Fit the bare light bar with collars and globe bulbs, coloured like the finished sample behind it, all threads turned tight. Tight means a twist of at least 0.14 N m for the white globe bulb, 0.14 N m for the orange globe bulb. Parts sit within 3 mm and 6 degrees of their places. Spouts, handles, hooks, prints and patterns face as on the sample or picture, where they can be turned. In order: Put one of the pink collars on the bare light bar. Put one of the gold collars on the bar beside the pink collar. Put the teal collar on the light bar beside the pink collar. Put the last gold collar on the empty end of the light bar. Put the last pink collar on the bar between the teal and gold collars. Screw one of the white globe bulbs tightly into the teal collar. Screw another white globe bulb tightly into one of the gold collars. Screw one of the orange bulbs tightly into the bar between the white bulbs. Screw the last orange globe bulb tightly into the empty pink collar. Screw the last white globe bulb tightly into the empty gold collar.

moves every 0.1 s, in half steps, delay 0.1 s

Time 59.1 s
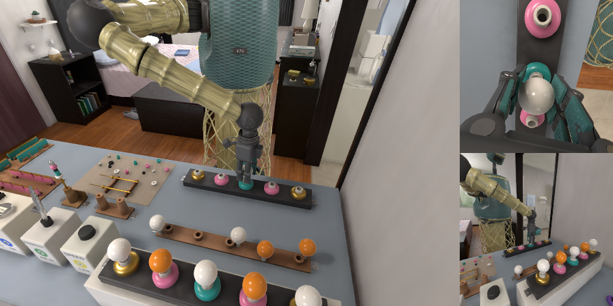C538 R513643409500600500545500589041e411526427

hold
hold
hold
hold
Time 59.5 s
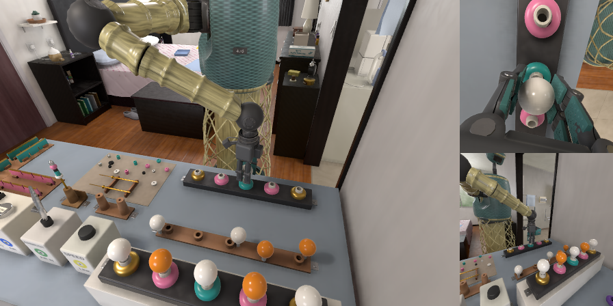C538 R513643409500600500545500589041e411526427

R504500499500524498500
R504500499500550498500
R502500500500574500500
R502500500500594500500e496510501
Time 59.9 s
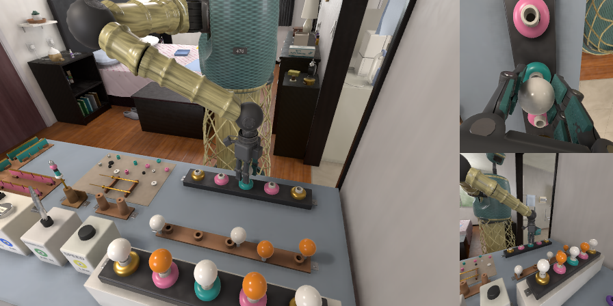C538 R513643409500600500565500576041e410526427

R502500500500604500500
R502500500500604500500
R502500500500604500500e496512501
R502500500500606500500
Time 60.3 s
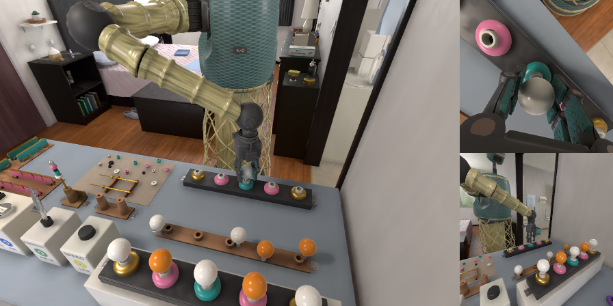C538 R513643409500600500599500510041e410528427

R502500500502606500500
R502500500502604500500e490518503
R502500500500604500500
R502500500500604498500
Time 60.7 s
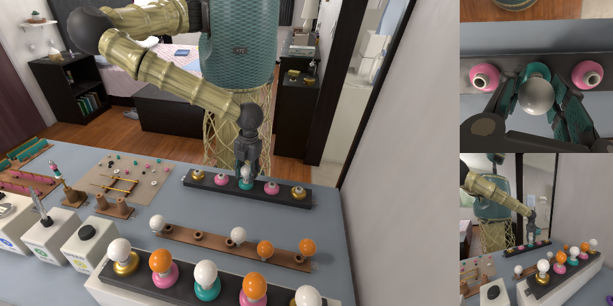C538 R513643409500600500571500430041e408531427

R502500500502604498500
R502500500502604500500e492516501
R502500500500604500500
R502500502500604498500
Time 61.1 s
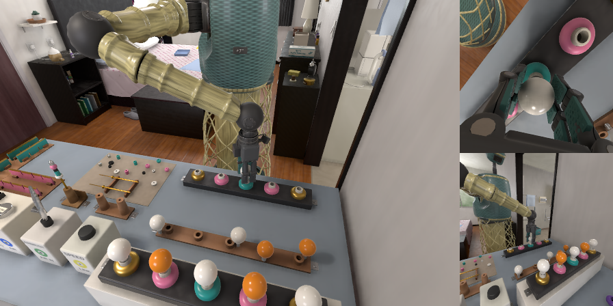C538 R513643409500600500511500401041e407533428

R502500502502606498500e488520504
R502500502502604500500
R502500502502604500500
R502500502502604498500
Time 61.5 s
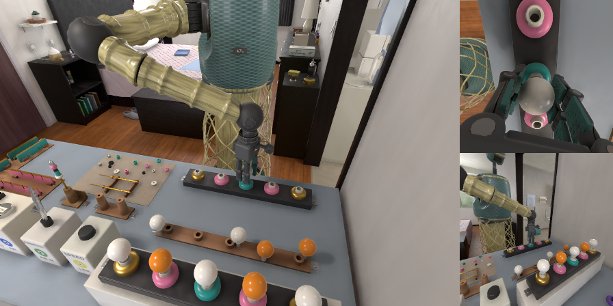C538 R513643409500600499430499429041e406536428

R502500502502604498500
R502500502502604498500e487526506
R502500502502604498500
R502500502502600498500
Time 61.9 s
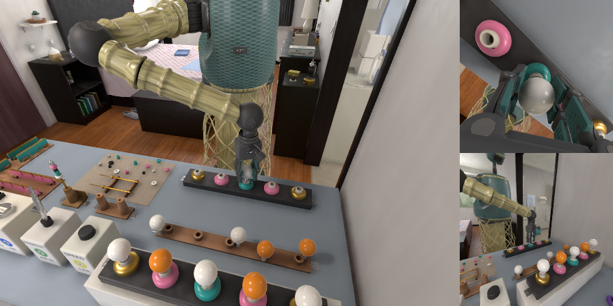C538 R513644409499600499400499499041e404540429

R502500502502584498500e489522506
R504500501502562498500
R504500501500534498500
hold
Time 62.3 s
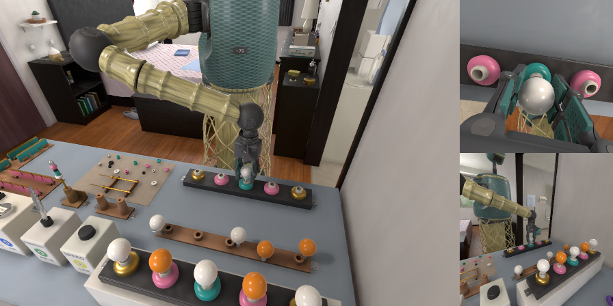C538 R513644409499600500410499543041e404543429

hold
hold
R502500500500500500500
hold
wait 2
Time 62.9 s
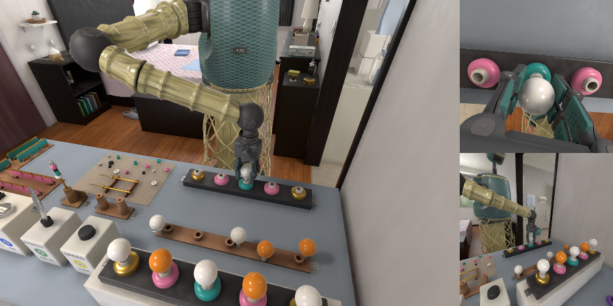C538 R513644409499600500411499546041e404543429

R502500502500492498513
R502500502500482498500
R502500502500462498500
R502500500500440500500
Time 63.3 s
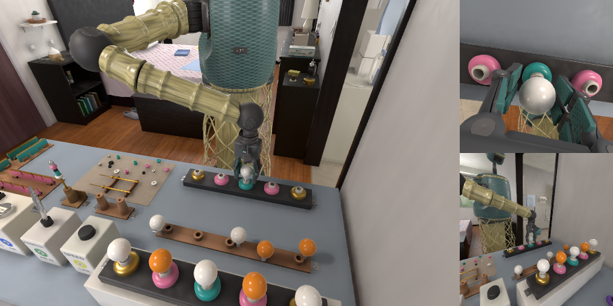C538 R514644409500600500407500537054e403543429

R500500500500418500500
R500500500500404500500e504488497
R500498500500400500500
R500500502500398500500
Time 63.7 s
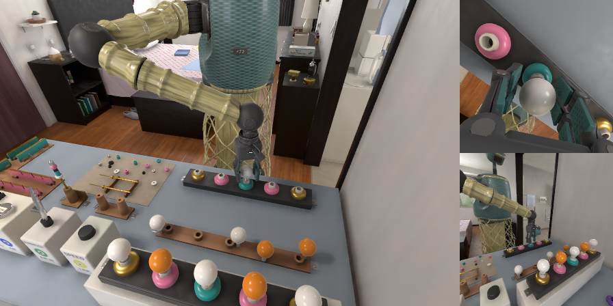C538 R514644409500600500403500475054e404540429

R500498500498398500500
R500500502498400500500e506488497
R500500500500400500500
R500500500500398500500
